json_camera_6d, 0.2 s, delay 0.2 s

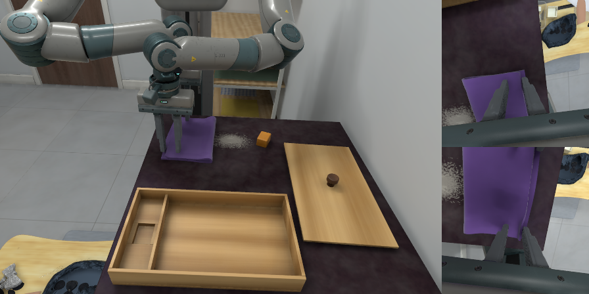R -129 -101 887, -4 79 61, -100 -7 2, 30. L -137 -1 756, -4 79 61, -100 -7 2, 30. Base. Camera 497, 4 -79 -61
{"right": {"position": [-0.129, -0.101, 0.887], "rotation": [-0.065, 0.608, -0.792, -0.997, -0.075, 0.024], "gripper": 0.030}, "left": {"position": [-0.137, -0.001, 0.756], "rotation": [-0.059, 0.611, -0.789, -0.997, -0.068, 0.022], "gripper": 0.030}, "base": [0.000, 0.000, 0.000]}

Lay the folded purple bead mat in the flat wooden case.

{"right": {"position": [-0.127, -0.101, 0.887], "rotation": [-0.065, 0.608, -0.792, -0.997, -0.074, 0.024], "gripper": 0.034}, "left": {"position": [-0.137, -0.001, 0.757], "rotation": [-0.059, 0.611, -0.789, -0.997, -0.068, 0.022], "gripper": 0.034}, "base": [0.000, 0.000, 0.000]}
